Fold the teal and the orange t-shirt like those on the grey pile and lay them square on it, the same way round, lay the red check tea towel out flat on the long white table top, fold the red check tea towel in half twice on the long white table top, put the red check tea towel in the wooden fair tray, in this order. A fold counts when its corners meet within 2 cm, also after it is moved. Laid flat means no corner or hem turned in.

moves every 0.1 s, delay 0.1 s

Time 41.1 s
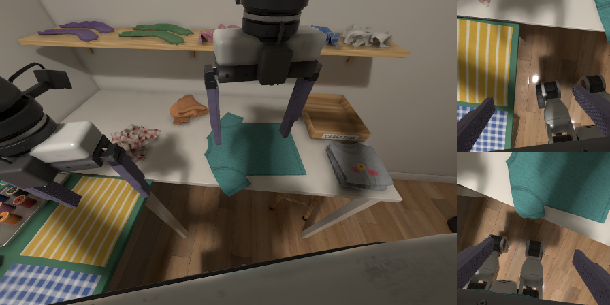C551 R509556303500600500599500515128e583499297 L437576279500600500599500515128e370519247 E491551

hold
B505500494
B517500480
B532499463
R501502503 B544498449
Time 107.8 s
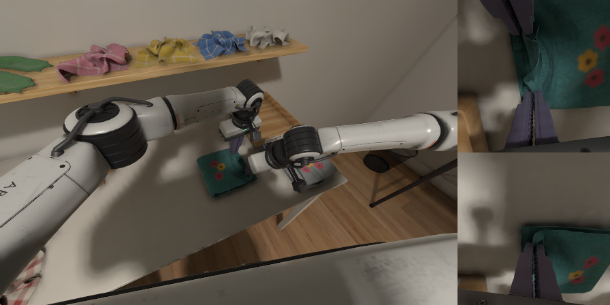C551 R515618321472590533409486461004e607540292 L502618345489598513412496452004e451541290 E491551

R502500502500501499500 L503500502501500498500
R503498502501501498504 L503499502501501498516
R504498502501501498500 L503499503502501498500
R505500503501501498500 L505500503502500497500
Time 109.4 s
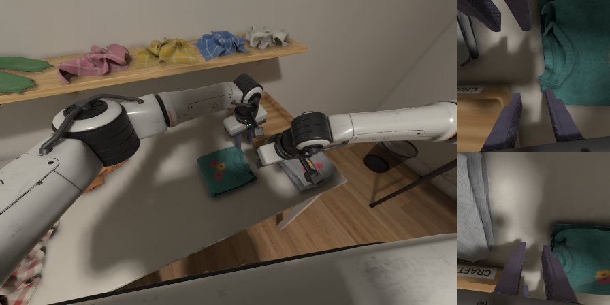C551 R527610325488592536406501466034e609535290 L512612350507597522412516456038e448541291 E491551

R506470486495499496500 L489476491500502497500
R505471486495499496505 L490477491499502498504
R506474489496499496500 L491479492499501498500
R505479491497499497500 L493483493499501499500
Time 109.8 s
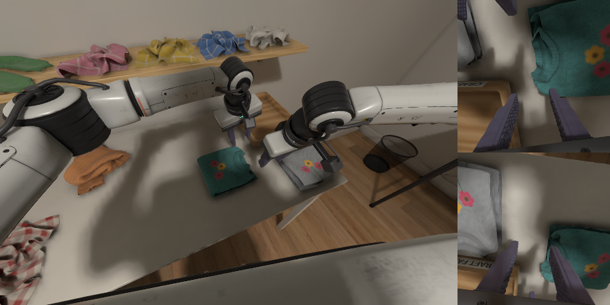C551 R530597319493595530407504464050e610529290 L508602346511597522411520459049e437536292 E491551

R502489494 L496491496
R501497498 L499497499
hold
hold
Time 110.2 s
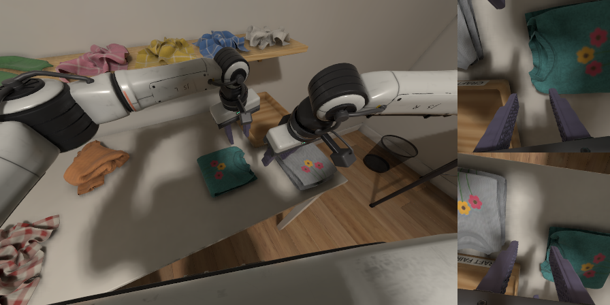C551 R531593317494596528407505463050e610526289 L506598344512597521411520459049e433533291 E491551

hold
B500500496
B500500490
B500500482
B500500474
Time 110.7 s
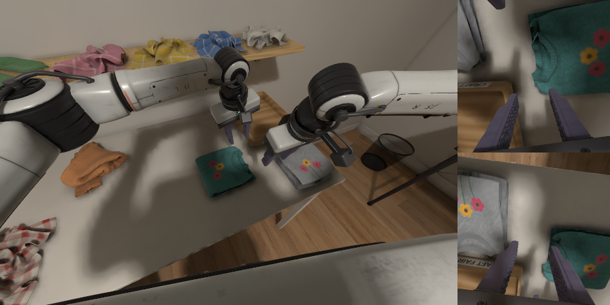C551 R531593317494596528407505464050e609526290 L506598345512597521411520459049e433533291 E491551

L501500500 B500500467
B500500461
R501500500 L501500500 B500500454
B500500448
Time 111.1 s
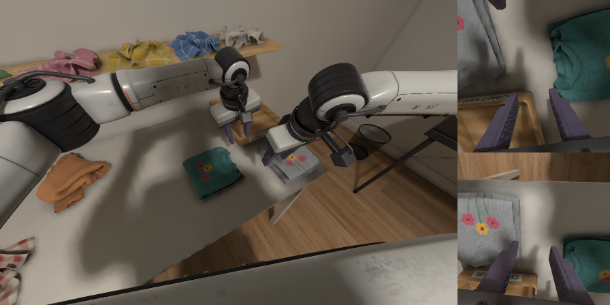C551 R531593317494596528407505464050e608526291 L506598344512597521411520459049e433533290 E491551

B500500442
B500500437
B500500432
L501500500 B500500428
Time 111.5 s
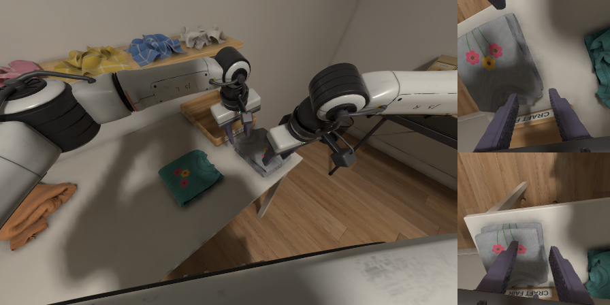C551 R531593317494596528407505464050e608526292 L506598344512597521411520459049e432533290 E491551

L501500500500501499500 B500500425
B500500422
B500500420
R501500500 B500500418
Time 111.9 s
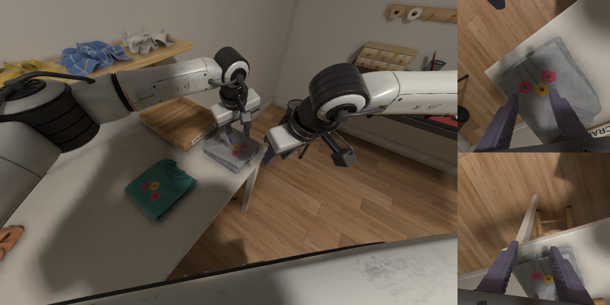C551 R531593317494596528407505463050e607526292 L507598345513597521411520460049e431534289 E491551

B500500417
B500500417
B500500417
B500500419
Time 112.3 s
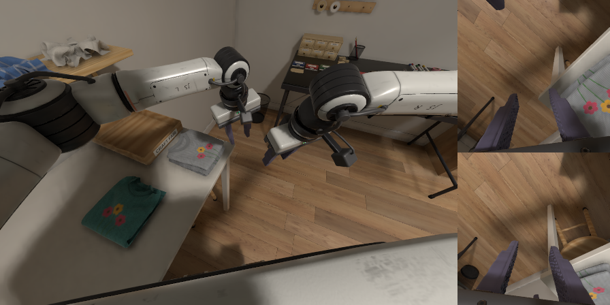C551 R532593317494596528407505463050e608526292 L507598344513597521411520460049e431534289 E491551

B500500421
B500500423
B500500426
B500500430
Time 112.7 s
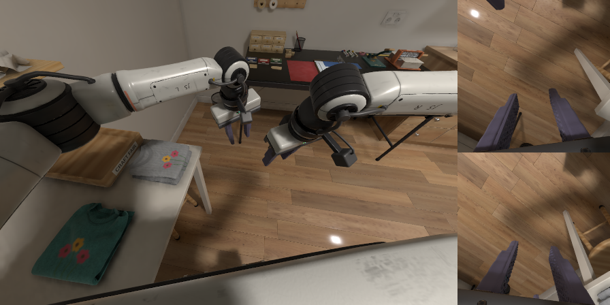C551 R532593317494596528407505463050e608526292 L507598345513597521411520460049e432534290 E491551

B500500435
B500500440
R499500500 B500500445
L499500500 B500500451
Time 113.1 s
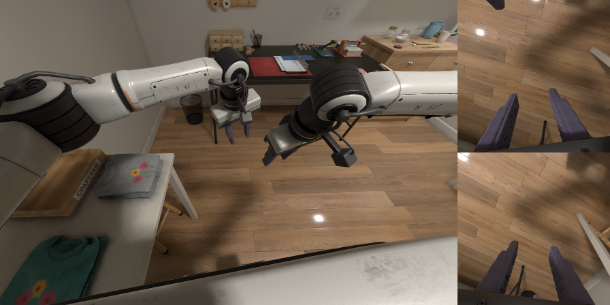C551 R532593317494596528407505463050e608526291 L507598345513597521411520460049e432534290 E491551

B500500458
B500500464
B500500471
L500500500500499500500 B500500478
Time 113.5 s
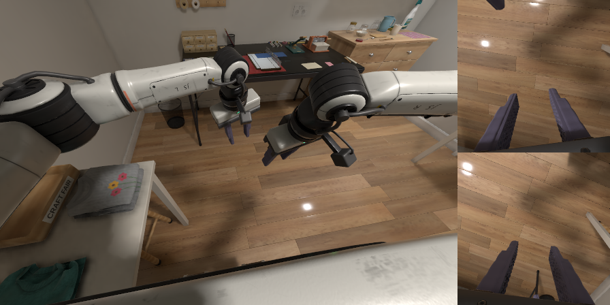C551 R531593317494596528407505463050e609526290 L506598345513597521411520460049e433534291 E491551

R499500500 L499500500 B500500486
B500500493
B504500498
B513500500
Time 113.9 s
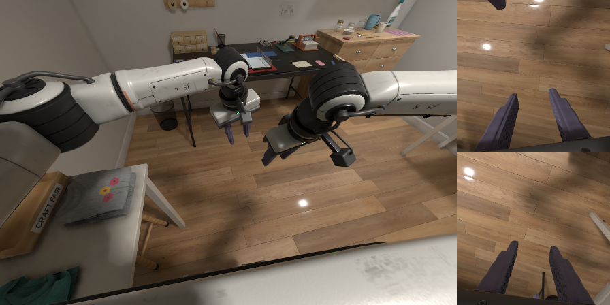C551 R531593317494596528407505464050e610526289 L506598345512597521411520459049e433534291 E491551

B526500500
B538500500
B547500499
B555500499
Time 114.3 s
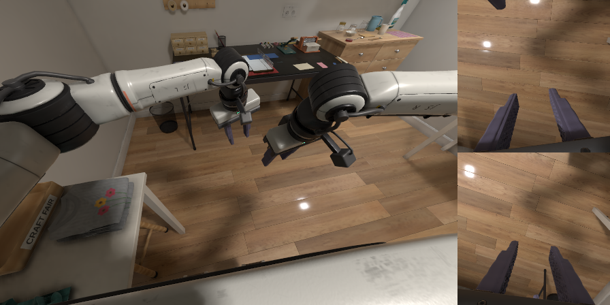C551 R531593317494596528407505464050e610526287 L506598345513597521411521459049e434534289 E491551

B560500498
B563500498
B564500499
B563500499
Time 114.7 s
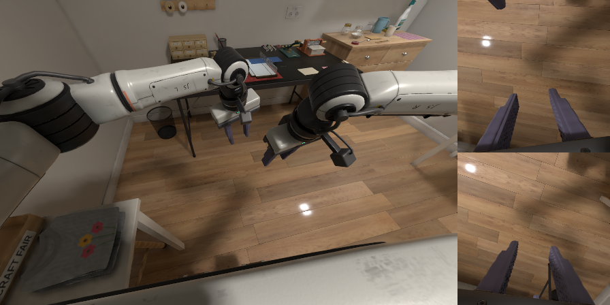C551 R531593317494596528407505464050e610526286 L506598345513597521411520459049e434534288 E491551

B558499499
B551499499
B543500499
B533501499
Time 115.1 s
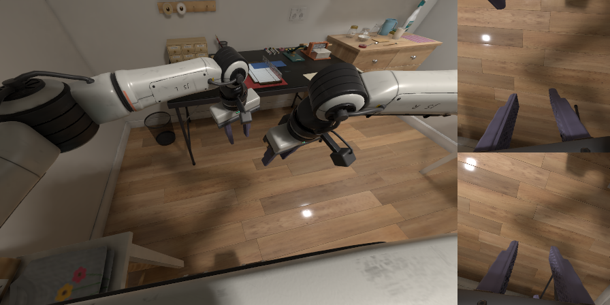C551 R531593317494596528407505463050e610526287 L506598344513597521411520459049e434534289 E491551

B522500499
R500499499500500500500 B510500500
B502500503
B499500508
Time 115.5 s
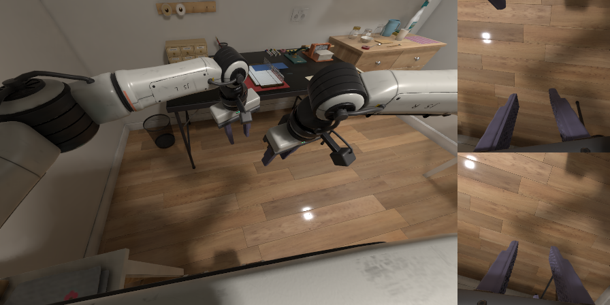C551 R531593317494596527407505463050e609526289 L506598344513597521411520459049e433534291 E491551

B499500515
B500500521
Re499497500 L499500500 B501500528
R499500500 L499500500 B501500534
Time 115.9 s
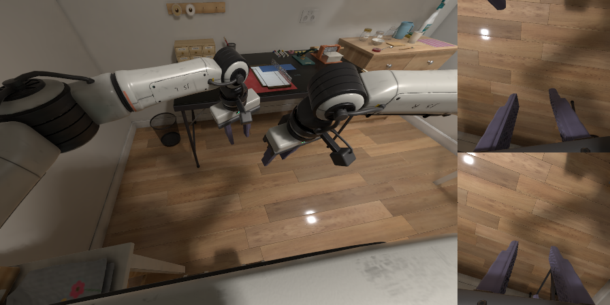C551 R531593317494596528407505463050e610526288 L506598344513597521411520459049e434534292 E491551

B500500540
L499500500 B500500546
B500500552
R499500500500499500500 B500500557
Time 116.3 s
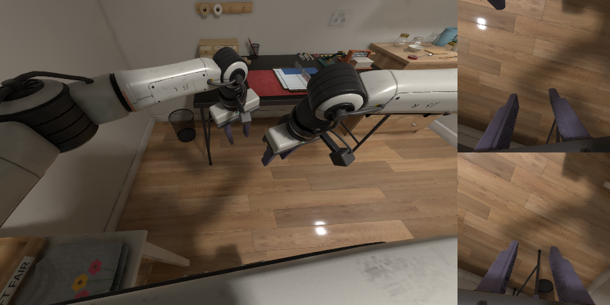C551 R531593317494596528407505463050e611525287 L506598345513597521411520459049e435534293 E491551

B500500561
B500500565
L499500500 B500500570
B500500574
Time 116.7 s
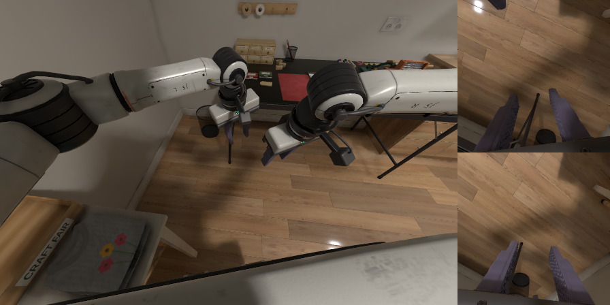C551 R531593317494596527407505463050e611525286 L506598345513597521411521459049e435534293 E491551

B500500576
B500500579
R500500500 B500500581
B500500582
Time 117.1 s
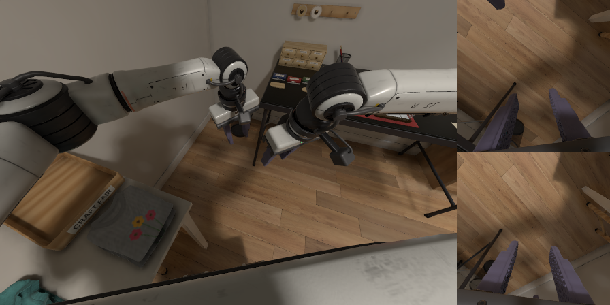C551 R531593317494596527407505463050e612525286 L506598345513597521411521459049e435534293 E491551

B500500583
B500500584
B500500584
B500500584
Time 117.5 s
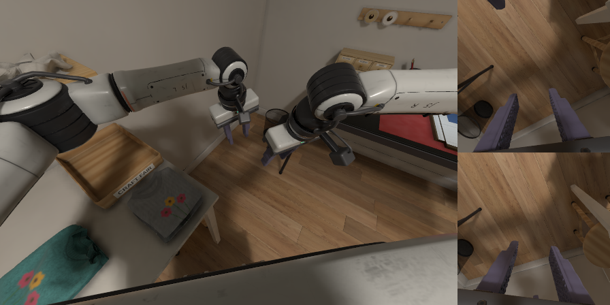C551 R531593317494596527407505463050e612525286 L506598345513597521411521459049e435534294 E491551

B500500583
B500500581
B500500578
B500500575
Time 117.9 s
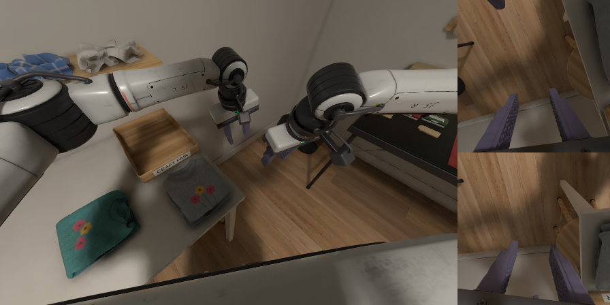C551 R531593317494596527407505463050e611525286 L506598345513597521411521459049e435534293 E491551

B500500572
B500500569
B500500565
B500500560
